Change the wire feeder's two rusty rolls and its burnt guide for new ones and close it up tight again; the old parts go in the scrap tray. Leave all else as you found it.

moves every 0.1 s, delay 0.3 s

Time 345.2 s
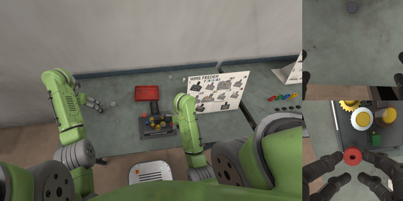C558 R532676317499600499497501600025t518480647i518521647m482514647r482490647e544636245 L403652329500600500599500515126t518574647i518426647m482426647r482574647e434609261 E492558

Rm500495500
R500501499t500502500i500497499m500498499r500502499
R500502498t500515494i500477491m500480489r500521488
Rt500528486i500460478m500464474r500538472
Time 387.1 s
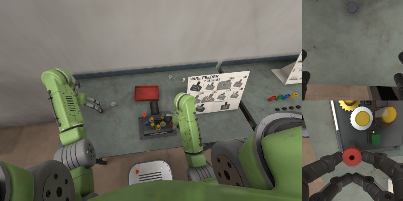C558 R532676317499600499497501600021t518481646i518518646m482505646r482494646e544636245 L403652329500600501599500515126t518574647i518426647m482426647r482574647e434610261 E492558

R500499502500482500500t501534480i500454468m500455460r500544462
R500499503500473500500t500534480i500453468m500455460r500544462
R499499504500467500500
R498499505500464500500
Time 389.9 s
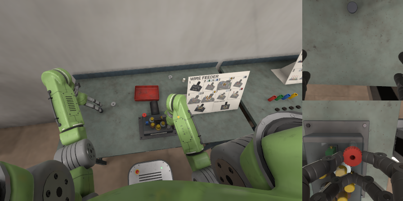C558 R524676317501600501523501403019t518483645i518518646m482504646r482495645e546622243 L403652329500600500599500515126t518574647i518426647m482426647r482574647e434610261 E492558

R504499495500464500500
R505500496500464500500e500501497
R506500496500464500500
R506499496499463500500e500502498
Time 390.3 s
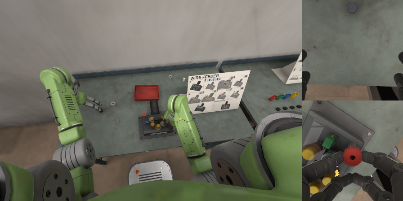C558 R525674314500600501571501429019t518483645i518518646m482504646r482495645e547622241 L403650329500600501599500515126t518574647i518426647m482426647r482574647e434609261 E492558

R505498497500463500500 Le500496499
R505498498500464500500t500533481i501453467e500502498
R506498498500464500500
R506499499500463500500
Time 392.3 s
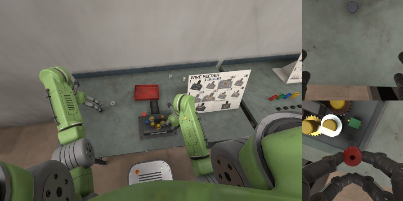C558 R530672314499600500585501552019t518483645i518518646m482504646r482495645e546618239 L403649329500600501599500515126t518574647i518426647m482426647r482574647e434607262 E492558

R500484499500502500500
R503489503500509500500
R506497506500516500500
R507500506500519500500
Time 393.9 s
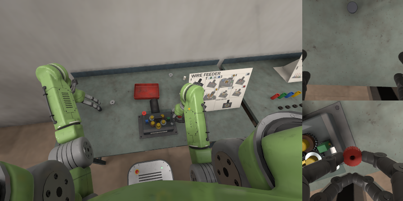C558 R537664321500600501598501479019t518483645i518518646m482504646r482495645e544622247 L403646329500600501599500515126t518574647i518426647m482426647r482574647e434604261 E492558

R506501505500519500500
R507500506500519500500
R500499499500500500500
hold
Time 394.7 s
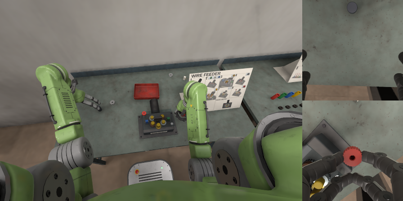C558 R541665325500600501584501445019t518483645i518518646m482504646r482495645e543624251 L403646329500600500599500515126t518574647i518426647m482426647r482574647e434604261 E492558

R500500500
R499500501 B498498500
R497500502 B496497500
R495499503 B495495500
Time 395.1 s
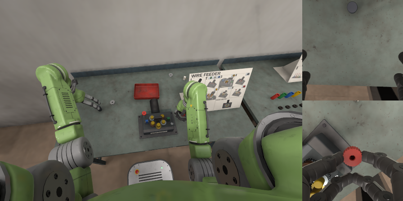C558 R541665325500600501584501446019t518483645i518518646m482504646r482495645e543624251 L403646329500600500599500515126t518574647i518426647m482426647r482574647e434604261 E492558

R494499504 B493494500
R493500506 B492492500
R492500507 B490492500
R490499508 B490491500
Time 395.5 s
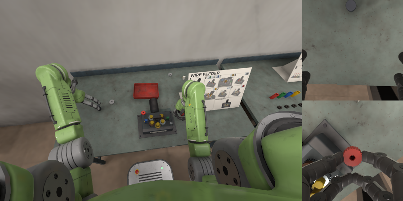C558 R540665327500600501584500446019t518483645i518518646m482504646r482495645e543625252 L403646329500600501599500515126t518574647i518426647m482426647r482574647e434604261 E492558

R489499508 B489490500
R489500508 B489489500
R489500509 B488490500
R489499509 B488490500
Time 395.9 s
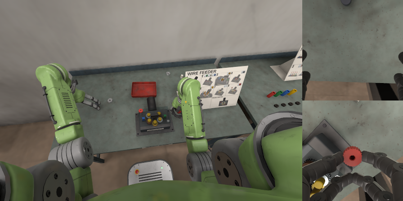C558 R535665330500600501584500446019t518483645i518518646m482504646r482495645e542625257 L403646329500600501599500515126t518574647i518426647m482426647r482574647e434604262 E492558

R490499508 B489490500
R490499507 B490491500
R491499507 B491492500
R492499506 B492493500
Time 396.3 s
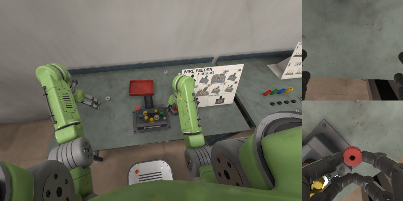C558 R530665334500600501584500446019t518483645i518518646m482504646r482495645e541625261 L403646329500600501599500515126t518574647i518426647m482426647r482574647e434604262 E492558

R493499505i500453466 B493494500
R495499504 B495495500
R497500502 B497497500
R498500500
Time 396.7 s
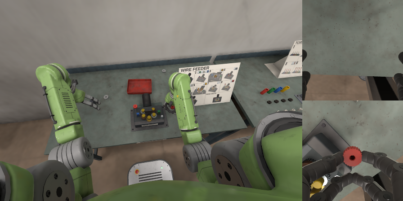C558 R526665338500600501584500446019t518483645i518518646m482504646r482495645e540625265 L403646329500600500599500515126t518574647i518426647m482426647r482574647e434604262 E492558

hold
hold
hold
hold
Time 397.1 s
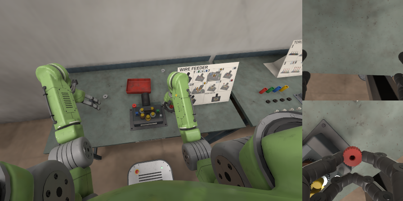C558 R525665339500600501584501446019t518483645i518518646m482504646r482495645e540625266 L403646329500600501599500515126t518574647i518426647m482426647r482574647e434604262 E492558

hold
R502500500500504500500
R503501501500508500500
R505503503500513500500e501499502
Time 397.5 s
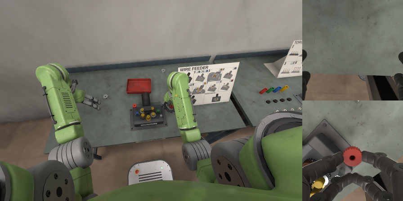C558 R525665338500600501584501446019t518483645i518518646m482504646r482495645e540625266 L403646329500600500599500515126t518574647i518426647m482426647r482574647e435604261 E492558

R506505504500516500500
R506506505500518500500
R505506505501518500500
R505505505501518500500
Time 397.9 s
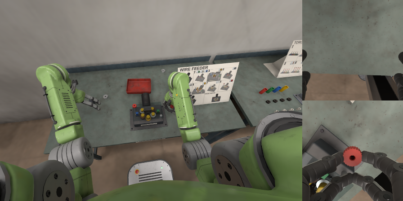C558 R526666340500600501575500434019t518483645i518518646m482504646r482495645e540626267 L403647329500600501599500515126t518574647i518426647m482426647r482574647e434605261 E492558

R505505505500518500500
R506505505500518500500
R507505505501518500500
R507504505501518500500
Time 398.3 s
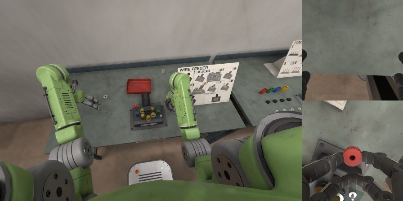C558 R528669342500600501555501416019t518483645i518518646m482504646r482495645e540628268 L403647329500600501599500515126t518574647i518426647m482426647r482574647e434605261 E492558

R506505504500518500500
R505509502500518500500
R502513500500518500500
R501515499500517500500t501532482i499453466
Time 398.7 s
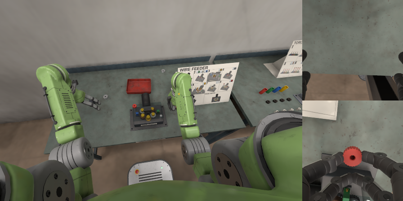C558 R531672345501600501530501405019t518483645i518518646m482504646r482495645e541630271 L403647329500600501599500515126t518574647i518426647m482426647r482574647e434605261 E492558

R500516499500517500500
R501516499501518500500
R500516498501518500500
R500516498500518500500
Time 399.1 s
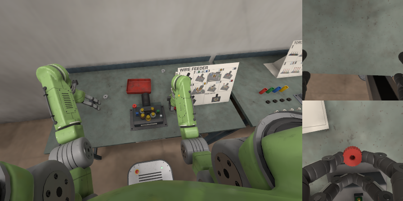C558 R532678345501600500503500400019t518483645i518518646m482504646r482495645e541633271 L403647329500600501599500515126t518574647i518426647m482426647r482574647e434605261 E492558

R500517498500518500500
R501517498500518500500
R501516499501518500500
R500515500501518500500
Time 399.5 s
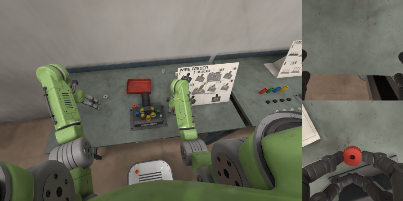C558 R532685345501600500476500403019t519483645i518518646m482504646r482495645e541637270 L403647329500600501599500515126t518574647i518426647m482426647r482574647e434605261 E492558

R499515500500517500500
R500513499500514500500
R501508500501510500500
R501504499501505500500
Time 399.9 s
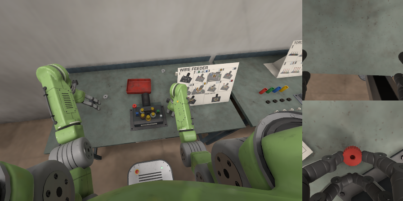C558 R532692345501600500451501413019t519483645i518518646m482504646r482495645e541640269 L403647329500600501599500515126t518574647i518426647m482426647r482574647e434605261 E492558

R501501499500502500500
hold
R500499499
hold
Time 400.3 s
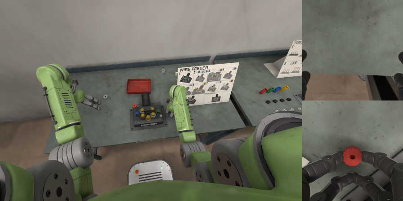C558 R532696345501600500440501420019t519483645i518518646m482504646r482495645e541641269 L403647329500600501599500515126t518574647i518426647m482426647r482574647e434605261 E492558

hold
R500499499
R500497499
hold
hold
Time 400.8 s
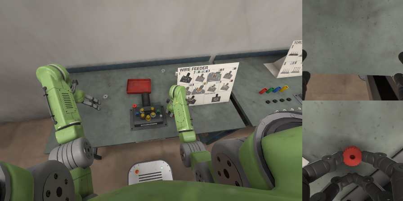C558 R532696345501600500440501420019t519483645i518518646m482504646r482495645e541641269 L403647329500600500599500515126t518574647i518426647m482426647r482574647e434605261 E492558

hold
hold
R500501499
R500502499
hold
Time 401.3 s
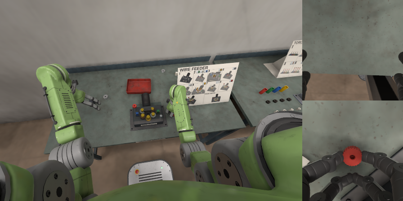C558 R532695345501600500440501420019t519483645i518518646m482504646r482495645e541641269 L403647329500600501599500515126t518574647i518426647m482426647r482574647e434605261 E492558

R501501499
R501501499
R500501499
hold
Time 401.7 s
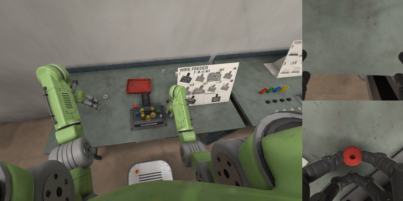C558 R532696345501600500440501420019t519483645i518518646m482504646r482495645e541641269 L403647329500600501599500515126t518574647i518426647m482426647r482574647e434605261 E492558

R500501499t499532482i501453465
R501501500
R501501500
R500501499
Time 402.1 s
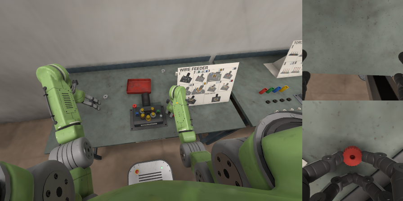C558 R532696345501600500440501420019t519483645i518518646m482504646r482495645e541641269 L403647329500600501599500515126t518574647i518426647m482426647r482574647e434605261 E492558

R500501499
R500501499
R500501499
R500501499
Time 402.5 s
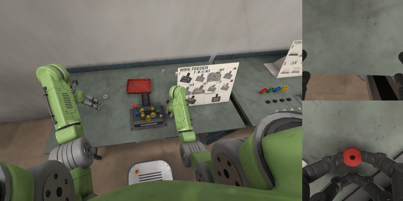C558 R532697345501600500440501420019t518483645i518517645m482504646r482495645e541641269 L403647329500600501599500515126t518574647i518426647m482426647r482574647e434605261 E492558

R501501499
R501502499
hold
R500499499
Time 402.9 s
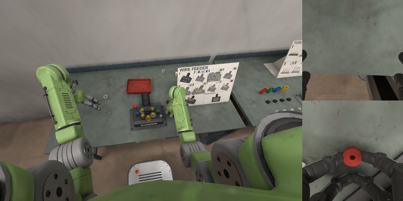C558 R532698345501600500440501420019t518483645i518517645m482504646r482495645e541641269 L403647329500600501599500515126t518574647i518426647m482426647r482574647e434605261 E492558

hold
hold
hold
hold
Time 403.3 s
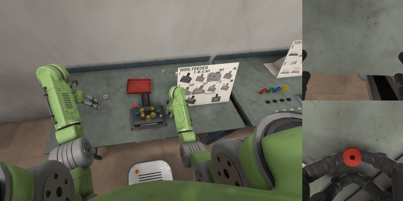C558 R532698345502600500440501420019t518483645i518517645m482504646r482495645e541641269 L403647329500600501599500515126t518574647i518426647m482426647r482574647e434605261 E492558

hold
Rt501530484i501456470m500458465r500542467
R500500499t500514494i500477490m500478487r500522488
Rt500499500i500499500m500499500r500501500
Ri500501500m500501500r500499500
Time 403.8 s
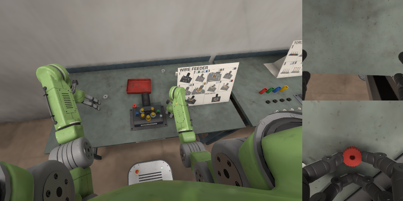C558 R532698345501600500440501420019t518483645i518517645m482504646r482495645e541641269 L403647329500600501599500515126t518574647i518426647m482426647r482574647e434605261 E492558

Rt500499500i500501500m500501500r500499500
Rt500499500i500501500m500501499r500499499
Rt500497500i500503500m500503499r500497499
Rt500490500i500510500m500513500r500486500
Rm500518501r500483501
Rt501496501i500505501
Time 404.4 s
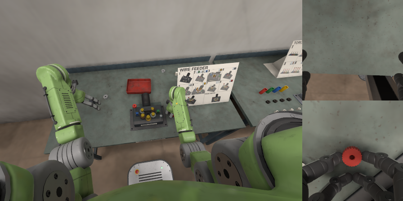C558 R532698345502600500440501420025t518479646i518520646m482507647r482492646e541641269 L403647329500600501599500515126t518574647i518426647m482426647r482574647e434605261 E492558

Rt501501500i500500501m500509500
Rt500503501i500497501
Rt500503500i500497500
hold
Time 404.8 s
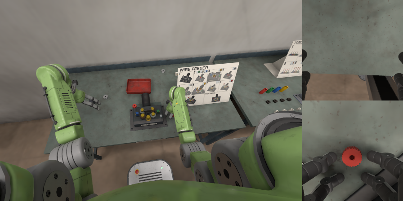C558 R532698345501600500440501420042t518470646i518528646m482522647r482477647e541641268 L403647329500600501599500515126t518574647i518426647m482426647r482574647e434605261 E492558

hold
R501490499e500492501 L499500498500499500500
R502480500500501500500 L497500497500498500500
R502470500500506500500 L495500496500497500500e498504500
R501465499500511500500 L493501495500497500500
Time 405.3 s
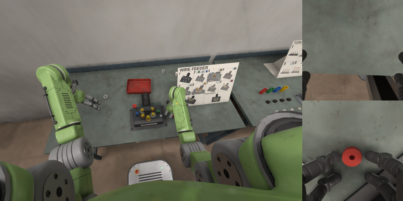C558 R532698345501600500440501420036t518474647i518526647m482526647r482475647e541641268 L403647329500600500599500515126t518574647i518426647m482426647r482574647e434605261 E492558

R501461500500515500500 L493500495500496500500
R501461500500517501500 L493501495500496500500
R500463498499518501500 L493501495500496500500
R497465498499519500500 L493500494500496501500
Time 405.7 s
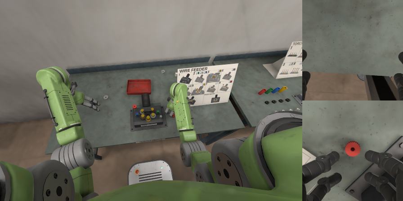C558 R532689345501600500433501425036t518474646i518526647m482526647r482475647e541640269 L401649328500600500598500518126t518574647i518426647m482426647r482574647e434608261 E492558

R491470499499519500500e497480507 L493500494501496501500
R484475501499519500500 L493500494501496500500e498503499
R477481501499519500500e494482507 L493501494500496500500
R472485501500518500500 L493502494500496500500
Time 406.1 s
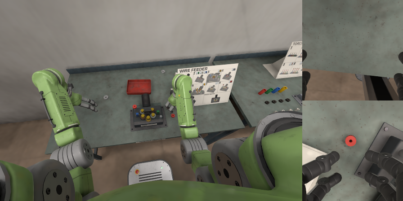C558 R532673345501600500416501446036t518474646i518526647m482526647r482475647e541635272 L398650326500600500597500525126t518574647i518426647m482426647r482574647e433608260 E492558

R470485502500518500500e491485507 L493501494500496500500
R470486502500518500500 L494502494500496500500
R472488501500518501500e491488508 L494501494500496500500
R474492501500518501500 L494501494500496500500
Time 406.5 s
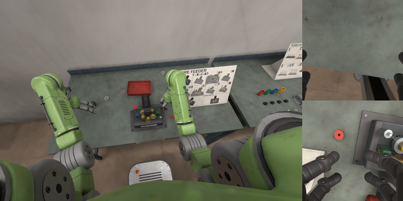C558 R523668346501600500404501471036t518474646i518526647m482526647r482475647e538632275 L394654324500600501595500530126t518574647i518426647m482426647r482574647e432613259 E492558

R477496500500519501500e492495506 L495501495500496500500
R480499500501519500500 L495501496500496501500
R481500500500518500500e492498505 L494500496500496501500
R480499500500518501500 L494499495500496500500
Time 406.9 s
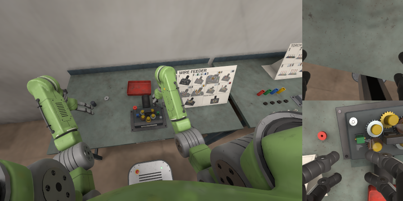C558 R510663346501600499400501498036t518474646i518526647m482526647r482475647e534626278 L391655321500600501593500536126t518574647i518426647m482426647r482574647e432613259 E492558

R480498500501518501500e492496505 L494500494500496500500
R481498500501518500500 L494501494500496500500
R481500499500519500500e492497505 L493500494500496500500
R481500499500519501500 L493500495500496500500
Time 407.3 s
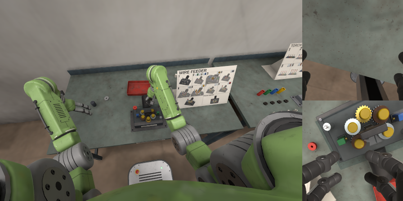C558 R501663347501600499404501526036t518474646i518526647m482526647r482475647e530626280 L389656320500600501591500542126t518574647i518426647m482426647r482574647e431614258 E492558

R481500499500518501500e492498505 L494501495500497500500
R480500499500518501500 L494501495500497500500
R481501499500519500500 L494500495500496501500
R481501499501519500500 L495500495500496501500
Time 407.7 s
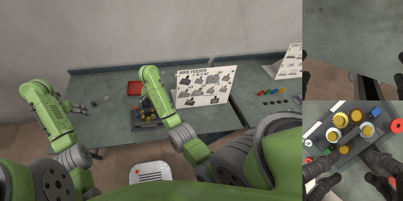C558 R492663347501600499415501552036t518474646i518526647m482526647r482475647e527624283 L385656318500600501588500547126t518574647i518426647m482426647r482574647e430614258 E492558

R481501499501518501500 L495500495500496500500
R481501499500518501500 L494501495500496500500
R480501499500518501500 L494501495500496500500
R481503499501518500500 L495501495500496500500
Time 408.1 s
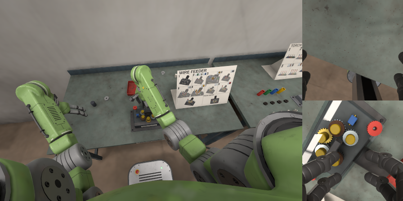C558 R483664347501600499433501574036t518474646i518526647m482526647r482475647e522624285 L383657316499600501585500552126t518574647i518426647m482426647r482574647e430615257 E492558

R487509499501518500500 L495501494500496500500
R494516499500518501500 L494501494500496501500
R498517498500515501500 L496500495500497501500
R500514498501510501500 L498499496500498500500
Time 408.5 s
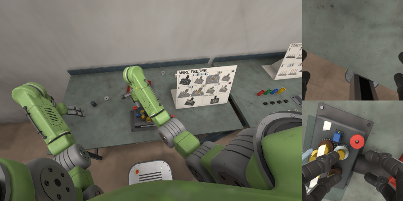C558 R474665347500600499455501589036t518474646i518526647m482526647r482475647e518625287 L380658314500600500582500557126t518574647i518426647m482426647r482574647e428615257 E492558

R501507498501505501500 L499499497
R501502499
R501499500500500500500
hold
